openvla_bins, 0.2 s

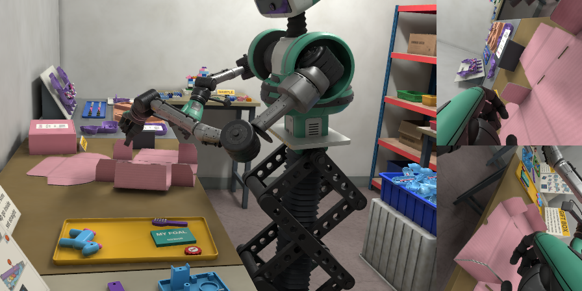R -118 -24 1664, -44 87 23, 0 25 -97, 15, tips 17 26 106, 17 67 108, 7 43 74, -10 40 66, -21 39 59. L -303 -8 1552, -52 81 29, 5 36 -93, 14, tips 17 -26 106, 17 -67 107, 6 -44 74, -10 -40 66, -21 -39 60. Base. Camera 495, 6 -97 -25

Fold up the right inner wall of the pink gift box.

128 128 128 128 128 128 37 128 128 128 128 128 128 128 128 128 128 128 128 128 128 128 115 119 160 119 128 143 37 128 128 128 128 128 128 128 128 128 128 128 128 128 128 128 128 128 128
